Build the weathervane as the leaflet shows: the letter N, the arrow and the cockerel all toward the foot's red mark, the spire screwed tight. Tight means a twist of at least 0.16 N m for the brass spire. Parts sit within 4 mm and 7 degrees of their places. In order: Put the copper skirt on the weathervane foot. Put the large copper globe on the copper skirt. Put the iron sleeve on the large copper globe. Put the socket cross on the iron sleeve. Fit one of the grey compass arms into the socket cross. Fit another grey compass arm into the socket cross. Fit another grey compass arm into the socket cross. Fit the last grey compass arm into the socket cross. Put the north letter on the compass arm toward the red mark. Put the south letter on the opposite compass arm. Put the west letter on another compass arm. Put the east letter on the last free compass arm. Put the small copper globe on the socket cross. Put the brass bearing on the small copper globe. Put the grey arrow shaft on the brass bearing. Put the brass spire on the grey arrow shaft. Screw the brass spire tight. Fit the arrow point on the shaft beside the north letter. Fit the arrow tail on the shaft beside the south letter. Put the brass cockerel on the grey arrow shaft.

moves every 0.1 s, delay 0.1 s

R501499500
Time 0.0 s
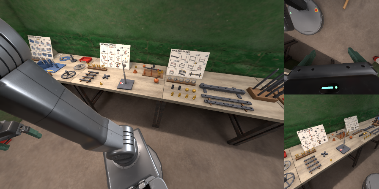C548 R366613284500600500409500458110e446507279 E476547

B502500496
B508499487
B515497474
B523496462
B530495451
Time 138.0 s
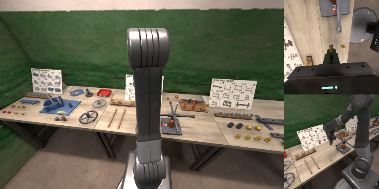C538 R513631383500600500493500400005e504510317 E507538

R518499481
R513499487
R507499493500500499500
R503500497
R501500498
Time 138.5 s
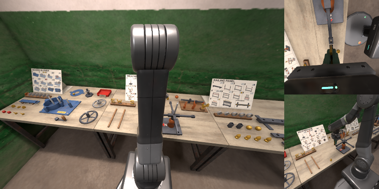C538 R520631376500600500494500400005e507508310 E507538

hold
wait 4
R499500500
hold
hold
R500499500
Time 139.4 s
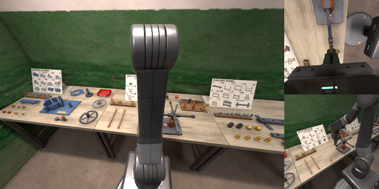C538 R520631376500600500494500400005e507508310 E507538

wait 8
R503500499
R507500499
R512501499501500499500
R515502499501499498500
R511503499
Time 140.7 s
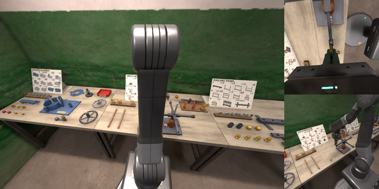C538 R523631376500600500494500400005e508508311 E507538

R506503499
hold
hold
hold
R500500500
hold
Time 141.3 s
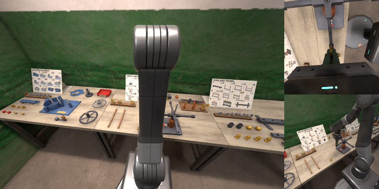C538 R526633376502600500495501400005e509509312 E507538

R500501500
R500502499
R500503499
R500504500
R500505500
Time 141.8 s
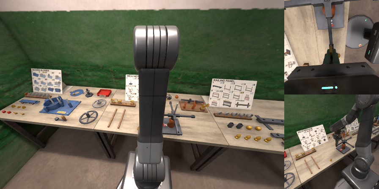C538 R526634376502600500495501400005e509509313 E507538

R500504499
R500504499
R500505499
R500505499
R500503499
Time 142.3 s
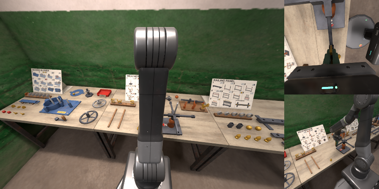C538 R526637376502600500495501400005e509510315 E507538

R500502499
hold
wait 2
R500500500500500500518
hold
hold
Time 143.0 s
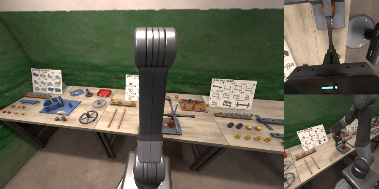C538 R526638376502600500495500400005e509510316 E507538

hold
hold
hold
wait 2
R500495499
R500490499
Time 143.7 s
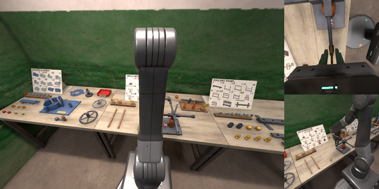C538 R526638376502600500495500400023e509510317 E507538

R500482499
R499475500500500500510
R498470502
R494471506
R483482520500501500500
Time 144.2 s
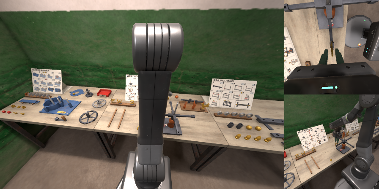C538 R526626376502600501495501400025e509508308 E507538

R472495533
R466510540499501501500
R465520541500501501500
R466525541501502501500
R466525540
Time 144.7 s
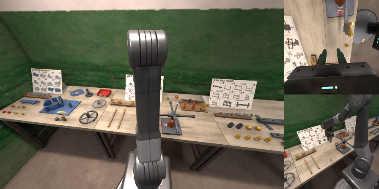C538 R509628395501600500493500400033e504511320 E507538

R466525540500501501500
R466526541500501501500
R466526541501502501500
R467525540
R469524537501501501500
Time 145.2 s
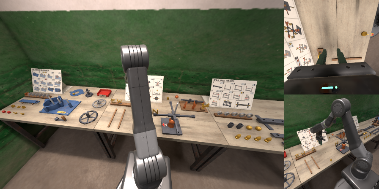C538 R491642418501600500490500401033e494524344 E507538

R471522534
R475519530501501501500
R480515525
R486511518
R490507511
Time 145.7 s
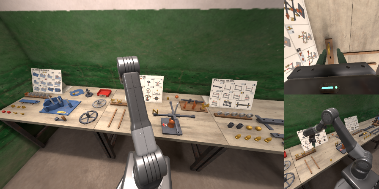C538 R477653434500600500489500401033e485539359 E507538

R495503506500501500500
R498501502
R500500500
hold
hold
hold
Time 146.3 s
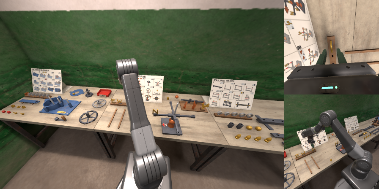C538 R474655437500600500488500401033e483542362 E507538

hold
hold
R502499499
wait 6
R500501499
R500504499
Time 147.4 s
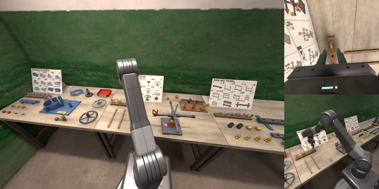C538 R474655437500600500488500401033e483542362 E507538

R501510499
R501515499
R501518498
R501520498
R501520499
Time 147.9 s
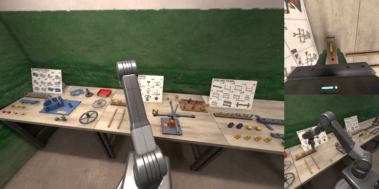C538 R474661437500600500488500401033e482545364 E507538

R501519500
R500513499
R500506499
R501502499501500500500
hold
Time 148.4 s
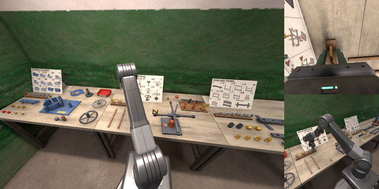C538 R474670437500600500488500401033e481550368 E507538

hold
R500499499500501500467
hold
hold
hold
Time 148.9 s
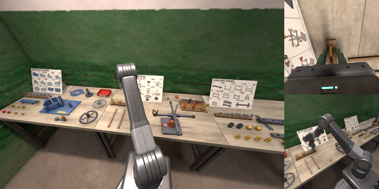C538 R474670437500600500487500401033e481550368 E507538

hold
hold
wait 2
R501496499
R501493499
R501487499
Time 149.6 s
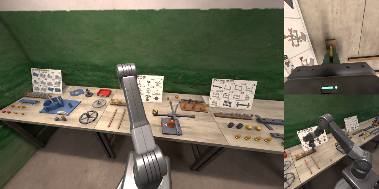C538 R474670437500600500487500401007e481550367 E507538

R501482499
R502478499
R506476498
R517476493500499500500
R529476488
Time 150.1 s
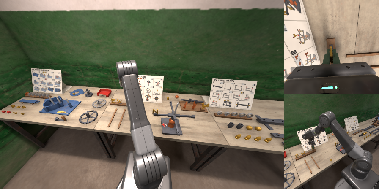C538 R476661436500600500487500401007e483544364 E507538

R542478483
R551479481
R554479479500499500500
R553479479
R553479479
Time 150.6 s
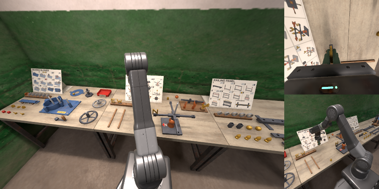C538 R498649428500600501488501401007e496532355 E507538

R553480480500499500500
R554480480
R554479479499499499500
R553479479
R553479479500499499500
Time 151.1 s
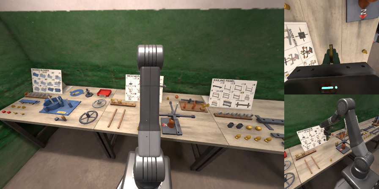C538 R528638417499600501490501401007e510524345 E507538

R553480479
R553480479
R553479480500499500500
R552480480
R550483477
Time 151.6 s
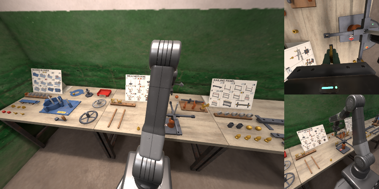C538 R557627406499600501492501400007e522519336 E507538

R547488473500499499500
R543496468
R538504464
R531510461
R526514460500499499500
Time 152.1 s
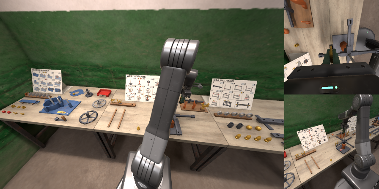C538 R582623391499600501493501400007e531517329 E507538

R521514464
R516512470
R511509478
R507506485
R504503492
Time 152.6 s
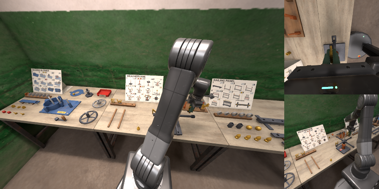C538 R593630374500600501494501400007e537517324 E507538

R502501495
hold
hold
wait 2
R498499500
R497499500
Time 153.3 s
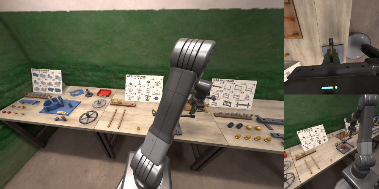C538 R595632371500600501494501400007e538517324 E507538

R497499500
hold
hold
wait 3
R502499499500499501500
R506499499
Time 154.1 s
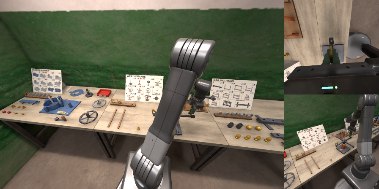C538 R594632372500600501494501400007e538517324 E507538

R511500498499500501500
R514500498499501501500
R511501498
R506502499
hold
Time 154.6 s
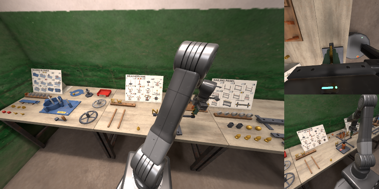C538 R600632371498600500494500400007e542519325 E507538

R500499499
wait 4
R499500499
R499502499
R499503499
R499503500
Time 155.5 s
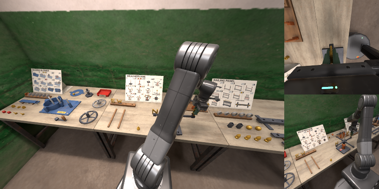C538 R601633371498600500494500400007e542519326 E507538

R498503500
R498504499
R499505499
R499504499
R499503500500499500500
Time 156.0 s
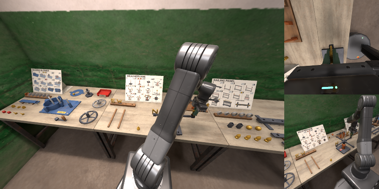C538 R600636371498600500494500400007e543520327 E507538

R499503500
R499503500
hold
hold
R499499499500500500517
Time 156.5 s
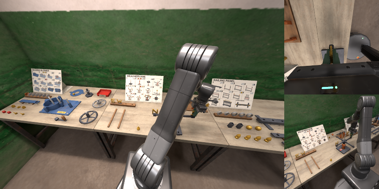C538 R600638371498600500494500400007e544521328 E507538

hold
hold
hold
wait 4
R499496499
R499490499
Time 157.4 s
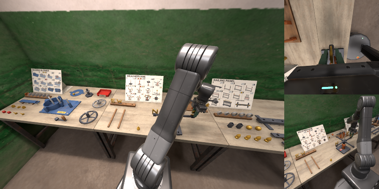C538 R600638371498600500494500400024e544521328 E507538

R499482499
R499475500
R496472504500503500500
R492473509500507500510
R484480519500513500500
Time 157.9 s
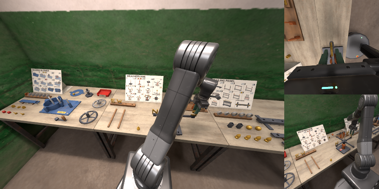C538 R600628372498600500493500400024e540518324 E507538

R475487529500519500500
R468494538500523500500
R464499541500527500500
R461502538500528500500
R458504534500528500500
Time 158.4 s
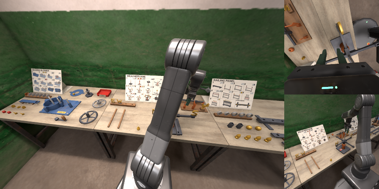C538 R586622389498600500456500410034e533518328 E507538

R454506529500529500500
R451508524500529500500
R449510520501528500500
R448511517501528500500
R447511515500529500500
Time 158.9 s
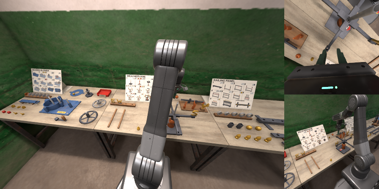C538 R561626404500600501416500445034e523519335 E507538

R446512514500529500500
R446512515500528501500
R447512515500528501500
R447512516500529500500
R447512515500529500500
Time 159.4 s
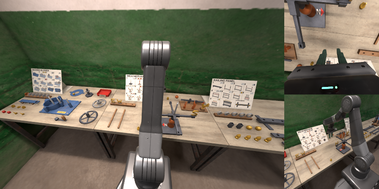C538 R532633413500600500400500496034e512520340 E507538

R447512515501528501500
R447512515501528501500
R447511515500529501500
R448512516500529501500
R448512515500528500500
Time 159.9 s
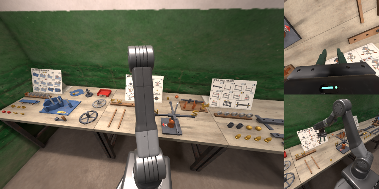C538 R502640422501600500413500549034e498526347 E507538

R447512515500528500500
R447512515500529501500
R448512515501529501500
R448512515501528501500
R448511515500528501500
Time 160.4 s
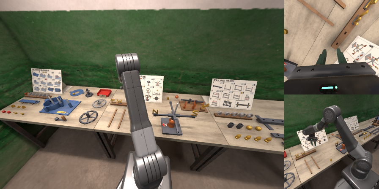C538 R473647430501600500451501587034e483535355 E507538

R451511514500527501500
R455510513501525500500
R461508511501521500500
R468507509500517501500
R477505506500513501500
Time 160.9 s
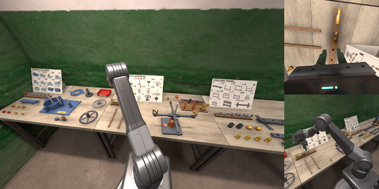C538 R447653438501600500497500600034e469548361 E507538

R485503504500509501500
R492500502501504500500
R497500500501502500500
hold
hold
